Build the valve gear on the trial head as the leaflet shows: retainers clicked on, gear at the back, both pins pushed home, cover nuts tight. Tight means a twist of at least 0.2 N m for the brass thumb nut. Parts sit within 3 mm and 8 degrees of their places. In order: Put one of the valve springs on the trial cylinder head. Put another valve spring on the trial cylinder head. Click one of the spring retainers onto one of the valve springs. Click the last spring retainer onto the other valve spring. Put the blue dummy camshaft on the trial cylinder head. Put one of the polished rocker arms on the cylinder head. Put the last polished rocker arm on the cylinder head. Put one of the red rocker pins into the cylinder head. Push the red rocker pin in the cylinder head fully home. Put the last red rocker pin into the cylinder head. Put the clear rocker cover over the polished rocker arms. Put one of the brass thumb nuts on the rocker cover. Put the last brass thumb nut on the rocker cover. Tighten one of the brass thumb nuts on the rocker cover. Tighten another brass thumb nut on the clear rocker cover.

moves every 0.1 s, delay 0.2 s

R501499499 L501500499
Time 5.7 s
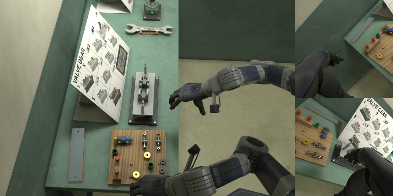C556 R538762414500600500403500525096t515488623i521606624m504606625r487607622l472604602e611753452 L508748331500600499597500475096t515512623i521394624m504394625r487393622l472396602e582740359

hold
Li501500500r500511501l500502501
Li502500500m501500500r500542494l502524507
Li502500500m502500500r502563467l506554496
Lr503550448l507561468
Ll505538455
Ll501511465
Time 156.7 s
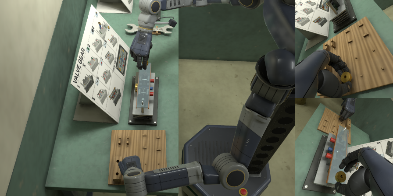C556 R497769476500600500470500404032t515524624i524570625m506570625r490540566l479539559e558741549 L491798365500600500521500402019t515470624i523435625m506437625r490460559l479460554e568751350

L501485502500498501500r500499498l500499499
L502478507500493501500
L503474513500487500500e510504499
L504476523500477499500t500484495r499499499l500499499
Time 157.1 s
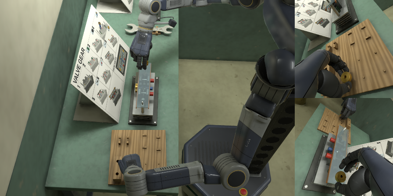C556 R497769476500600500470500404032t515524624i524570625m506570625r490540566l479539559e558741549 L491792366499600500526500403019t515470624i523435625m506437625r490459557l479459552e569751350

L505480531500469499500
L505481534500466500500
L504481534501465500500r500498499
L504482534501465500500
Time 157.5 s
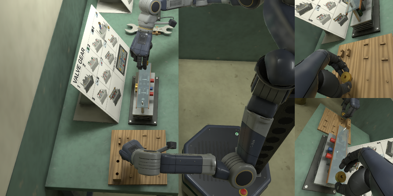C556 R497769476500600500470500404032t515524624i524570625m506570625r490540566l479539559e558741549 L492784376500600499559499419019t515470624i523435625m506437625r490458556l478458551e575756353

L504482535500465500500
L504482534500465500500
L504482534500465500500
L505482533500465500500e478498510
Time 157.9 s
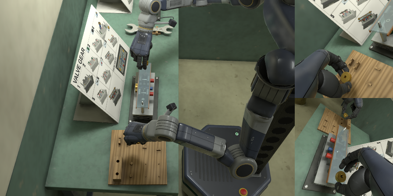C556 R497769476500600500470500404032t515524624i524570625m506570625r490540566l479539559e558741549 L493774393500600500594500467019t515470624i523435625m506437625r490457556l478458551e580765366

L505483533500465500500
L504485533500464500500
L503488533500466500500
L502492524500476500500
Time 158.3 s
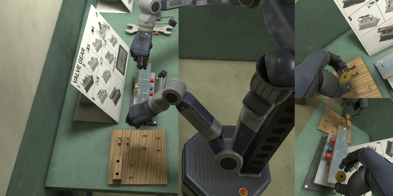C556 R497769476500600500470500404032t515524624i524570625m506570625r490540566l479539559e558741549 L494767408500600500598500520019t515470624i523435625m506437625r490457556l478458551e567763371

L502496514500486500500
L502499509500490500500
L502498509500491500500
L501496510501492500500e498505526
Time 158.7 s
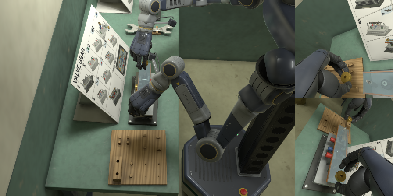C556 R497769476500600500470500404032t515524624i524570625m506570625r490540566l479539559e558741549 L495765416499600500588501547019t515470624i523435625m506437625r490457556l478458551e556760378

L500496511501492501500e509513543
L502499511500491500500e516514551
L503500510499490500500e518510553
L504501512499487500500e517504553
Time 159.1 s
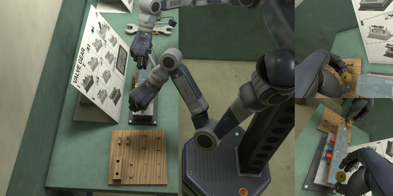C556 R497769476500600500470500404032t515524624i524570625m506570625r490540566l479539559e558741549 L494764421499600501581500558019t515470624i523435625m506437625r490457556l478458551e558764394

L504501515500484500500e514498552
L503501513500488500500t500484496i499510497e509496538
L502501506500495500500e504497516
hold
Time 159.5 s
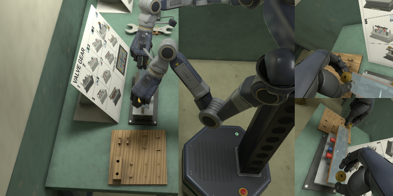C556 R497769476500600500470500404032t515524624i524570625m506570625r490540566l479539559e558741549 L496765427500600500568500573019t514470624i523436625m506437625r490457556l478458551e564764415

L501499499500500500500
hold
hold
hold
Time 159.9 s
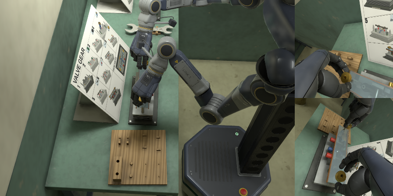C556 R497769476500600500470500404032t515524624i524570625m506570625r490540566l479539559e558741549 L496765427500600500567500574019t514470624i524436625m506437625r490457556l478458551e564764416

L501499499
L501499498
hold
hold
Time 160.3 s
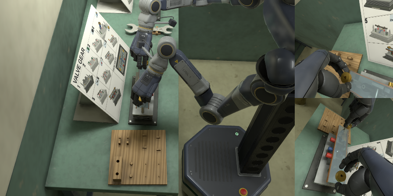C556 R497769476500600500470500404032t515524624i524570625m506570625r490540566l479539559e558741549 L496765427500600500567500574019t514470624i524436625m506437625r490457556l478458551e564764416

hold
L502502499
L503505499501500500500
L503506499
L502505499
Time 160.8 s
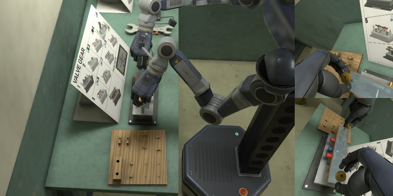C556 R497769476500600500470500404032t515524624i524570625m506570625r490540566l479539559e558741549 L496765427500600500567500574019t514470624i524436625m506437625r490457556l478458551e565765415

L501505499
L501505499t502483495
L501503499
hold
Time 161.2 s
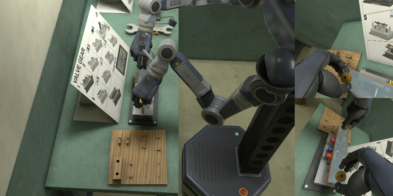C556 R497769476500600500470500404032t515524624i524570625m506570625r490540566l479539559e558741549 L496768427500600501567499574019t514470624i524436625m506437625r490457556l478458551e567765414

hold
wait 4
R501499499500501500500t500506500i500495500m500495500 L501500498500501500500t503479493i498511496m500510496
R501500499500502500500 L500499497499502500500t503478493
R501500499500503500500i500495500m500495500 L500499497499502500500t503477492i498512496m500510496
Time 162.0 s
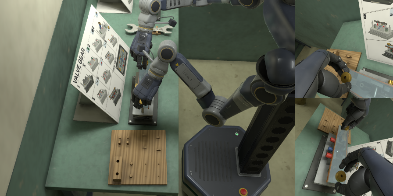C556 R497769476500600500470500404032t515524624i524570625m506570625r490540566l479539559e558741549 L496769427500600501567499574019t514470624i524436625m506437625r490457556l478458551e567766414

R501499498500506500500t500504498i500499499m500499499r500500499 L501499498500506501500t503476492
R501500498501522500500t501512496i499496498m500497498r500500497l500501498 L500499498500524501500t503477492
R501500498501538500500t502519494i499492497m500494497l501500497 L500499498500543500500
R501499498500545501500t504525491i498489497m500491496r500500497l501500497 L501499499501551500500
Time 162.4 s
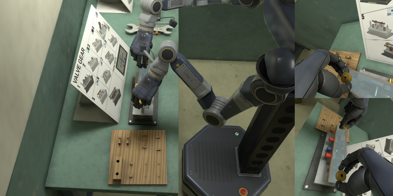C556 R497769476500600500460500408022t514528624i524565625m506565625r490540566l479539559e561743549 L496769427500600500575500566018t515471625i524437625m506438625r490457556l478458551e569767412

R500499497500546501500t506532487i498485495m499488495r500500497l501501498 L500499499501553500500
R500499497500546500500t507531487r500500497l500500498 L500499500500553501500t501478493
R499499498500547500500t507531488r500500497l500500498e487510478 L501499500501553501500
R499499498500547501500t508527490i498488496m500492497r500500497l500500498 L501499500501553501500
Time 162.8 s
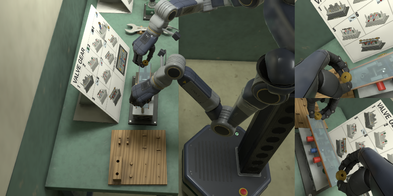C556 R498769476501600501412501453017t512530623i524563624m506562623r490540562l479540555e564750544 L496769427501600499600499495018t516470624i524436625m506438625r490457556l478458551e574770404

R499499498500547501500t508523492i498490497m501495498l500501498 L501499500501553501500
R499499499501547501500t508519494i499493498m501497499r500501497l500501498e472500467 L502499500501553500500t501479493m500509496
R499499499501545500500t508515496i499495499m501499500l500501498 L502499500500551500500
R499499498500534500500t507512497i499496499m500499500e473488479 L502498500500539500500t501480494i498511497
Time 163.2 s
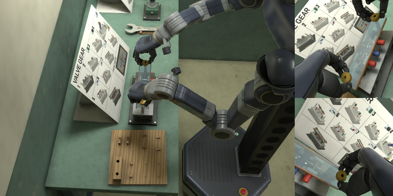C556 R498769476501600499403501523018t512529624i523563624m506561623r491540559l479540553e555752531 L496769427500600500565500424018t515470624i524436625m506438625r490457556l478458551e565767401

R499499497500523501500t507511498i499498500m500501500r499501499l500501499e463459506 L502498500501527500500
R499499498501520501500t507510498e457439517 L502499500501522500500
R499499500501520500500t507512497i500496499m500497499r499502499e463441508 L502499500500521500500t502480494m500508497
R500499501500518499500t504509498i500497499m500497499e473454500 L502498500500522500500t502481494i499510497e483491486
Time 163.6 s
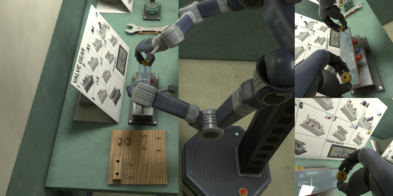C556 R498769476500600500423500564020t513529624i523564625m506564624r490541557l478541551e541737529 L496769427500600500516500401019t514471625i523437625m506437625r490457556l478458551e556763399

R500499501500512500500t501503500i500499500m500499500r501500500e485472498 L502498501500527500500t502482494i499509497e479486468
R500499500500506500500t499499500i500501500m500501500r500499500 L502498500500533500500t502483495m500507497e474478460
R500499500500503500500t499498500i500503500m500503500e497494498 L503498500500537500500t502484495e471470462
Rt500497500i500504500m500503500 L503498501500542500500e467459465
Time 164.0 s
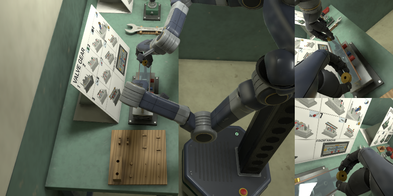C556 R497769476499600500439499580021t514528625i524564625m506564624r490542556l478542551e533725529 L496769427500600500476500403019t514471625i524437625m506437625r490457556l478458551e547756387

L503499500500544500500t501488497i499506498m500505498e465452472
L503499499500529500500t500495499i500502500m500501500e477466486
Rr500500502l500499502 L503498499500511500500t500501500i500499500m500499500
Rr500499504l501498503 Lt501502500i500498500m500498500
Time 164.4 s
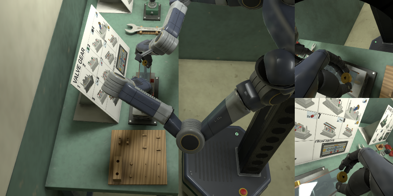C556 R497769476500600500441500581027t514525625i524567625m506567624r490541556l478542551e533724529 L496769427499600500425499434020t514471625i523437625m506437625r490457556l478458551e535740376

Rr500499504 Lt501502500i500496500m500497500
Rt501500500i500501500m500501501r500499504l501498503 Lt501503500i500495500m500496500
Rr500500504 Li500497500
Rm500501501r500500504l500499503 L501500501500500500500m500498500r500501501l500500501
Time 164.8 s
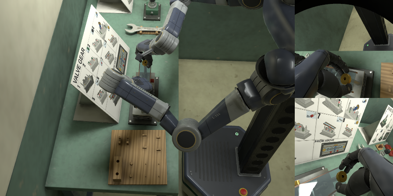C556 R497769476499600500441500581028t514524625i524568625m506567624r490540560l479540554e533724529 L497768427500600500421500438026t514475625i524434625m506434626r490457556l478458551e535739375

Lr500502504l500500503
R501499500500488500500m500501500r500500502e500486511 L501499500500488500500t501499500l500501503e503498487
R501499500500466500500r500500502l501500502e506474531 L500499500500466500500r500501506l501502505e515503469
R503499500500451500500 L501499500500451500500
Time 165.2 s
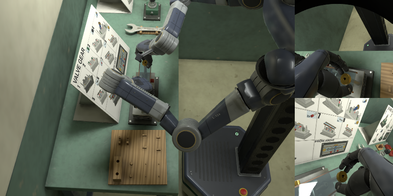C556 R497769476500600500439500579029t514524625i524569625m506568625r490540564l478538557e533721531 L497769427500600500423500436030t514477625i524432625m506432626r490458558l478459553e535739373

R504499500500447500500 L502499500500446500500r500500504l500500503e535527478
R503499501500446500500l500501501 L501499501501446500500r500500502l500500502
R502499501499446500500 L501500501501447500500r500500502l500500502
R501499501499450500500e532482533 L500500500500450500500e533528507
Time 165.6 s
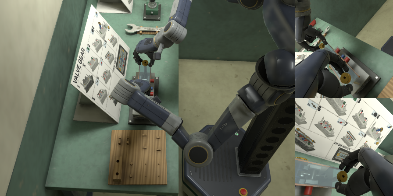C556 R498769476500600501402500518029t515524625i524569625m506569625r490540566l479538559e543713550 L496769427500600499486499401029t515476625i524432625m506431626r490459564l478460557e550749363

R501499501499457500500 L500499500500457500500r500501501
R500499500499461500500 L500499500500462500500r500501501l501501501
R500498500499464500500 L501500499500465500500
R500498500499467501500 L501500499500467500500
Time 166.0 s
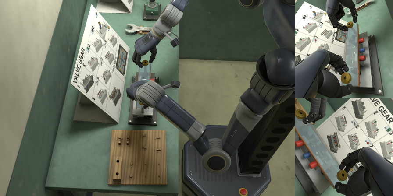C556 R498769476501600501411501455029t515524625i524569625m506569625r490540566l479539560e551706560 L496768427500600500548500412029t515476625i524432625m506431626r490459565l478460559e560758366

R500499500499469501500 L501500500500468500500
R499499500499468500500 L501500500499468500500
R500498500499463500500e495538490 L501500499499464500500
R501499499500459500500e491549482 L500500499500460500500
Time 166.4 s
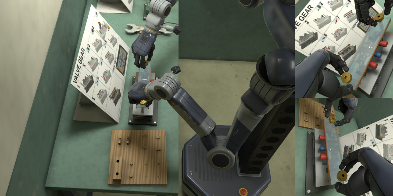C556 R498769476500600501450501413029t515524625i524569625m506569625r490540566l479539560e553705562 L496769427500600501589500454029t515476625i524432625m506431626r490460566l479461560e566763373

R502500499500455500500 L501500499500456500500
R502500500500450500500t500502500m500499500 L501500499499451500500t500497500m500501500e474492521
R501499499500457501500t500505500i500496500m500495500 L500499499499458500500t500497499
R500499499500473501500 L500499499499473500500t501485497i499506499m500507498r500500499l500499498
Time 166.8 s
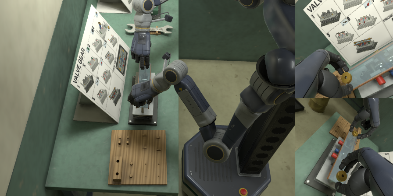C556 R498769477500600500513500401029t515524625i524569625m506569625r490540566l479539560e546718552 L496769427500600501599500516029t515475625i524432625m506431626r490460566l479461560e559763381

R501499500501484500500t500501500i500496500 L501499500500483500500t503471490i499513497m499514495r500500497l500500497
R502499500501486500500t501509497i500498499m500498498r500500499l500500499 L500498500500486500500t505459481i498519493m499519491e504506527
R501500499501486500500t501517495i499495498m500494497r500500497l500500497 L499497499500487500500t505466485i498515495m500513494r500500497l501500497e517513544
R501500499500487500500t501514496i499497499m500496498l501500497 L499498498500487500500t505474490i498510497m500508496r500500497e520510546
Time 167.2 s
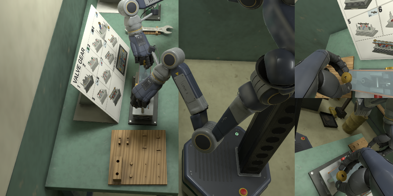C556 R498768476500600500548500413023t515527625i524565625m506565626r490540566l479539560e541717546 L496769427499600500586500552019t514471624i523435625m506437624r490460565l479461558e555761386

R502499499500487500500t501516496i499495499m500494498r500500497 L499499498499486500500t505481494i499506499m500505498r500500497l501499498e516505540
R502499499500487500500t501522492i499492497m500490496r500500497l501501498 L500499498499487500500t505487496i499503499m500502499r500500497l500500498e512501535
Rt501523491i499491497l500500498 Lt505491498i499501500m500501500r500500497l500500498e509500523
R502499498501502500500t501523492i499491497m500489496r500500497l500500498 L500500497500502500500t504494498i499500499m500499500l500500498
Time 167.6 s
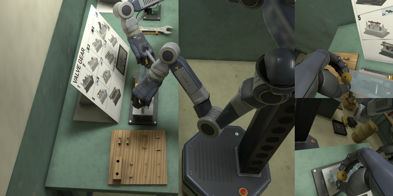C556 R498769477500600500566500425019t516530624i523564625m506565625r490540563l479539557e537716541 L496769427500600500573500568018t513470624i524436625m506437624r490460561l479461555e562765405

R502499498501521500500t501521493i499491498r500500497l500500498e512502516 L500500498500521500500r500499498l500499498
R502499498501541500500t501520493i499492498m500490496l500501498 L500500498500541500500t502491498i500502500m500501500
R501499498501551500500t500518494i499493498m500491497r500501497l500501498e533508535 L500499499500551500500t501485496i500505499m500504499r499499499l500499499
R500499499500552501500t501515496i499495499m500493498l500501498 L499499499500553501500t501476492i499510497m500508497r499498500l500499500
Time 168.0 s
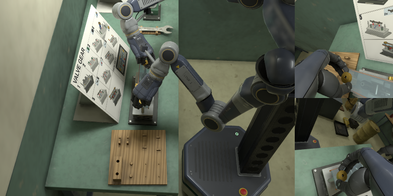C556 R498769477500600500560500420018t516530624i524563624m506564625r490540560l479540554e538716543 L496769427500600500578500563021t516472624i523435624m506436624r490460558l479460552e567767408

R500499499499549501500t501514496i499496499m500494498e530499527 L499500499501550501500t501475491i498512496m500510496r500498499
R499499499499545500500t501512497i499496499r500501499l500501499 L499499500501546501500t501476491i498512496m500510496l500499499
R499500499500542500500t501510497i499497499m500495498 L500499500501543501500t500478492r500499499
R500500500500540500500r499502499e510494508 L500499500501540501500t500479493i499510497m500509497
